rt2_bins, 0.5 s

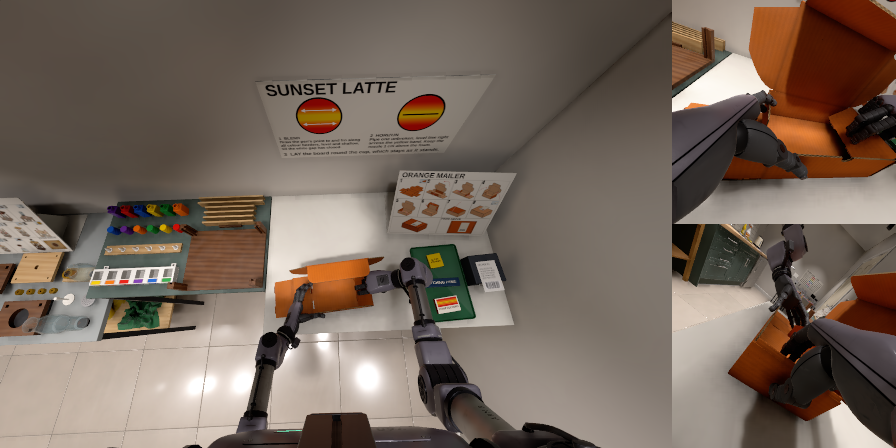R 302 -120 46, -1 30 -95, -12 95 30, 38, tips 16 23 124, 23 77 126, 5 77 125, -12 42 61, -27 38 57. L 241 66 51, 18 -79 -59, -96 -26 6, 96, tips 22 -13 127, 29 -133 104, 5 -137 104, -19 -133 102, -45 -125 81. Base. Camera 216 -1 975, 36 -1 -93, -2 -100 0

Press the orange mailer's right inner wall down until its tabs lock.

0 129 124 130 112 126 128 162 128 127 127 128 128 128 128 127 127 128 128 128 128 128 128 128 128 128 128 128 128 10 128 128 128 128 128 128 128 128 128 128 128 128 128 128 128 128 128 128
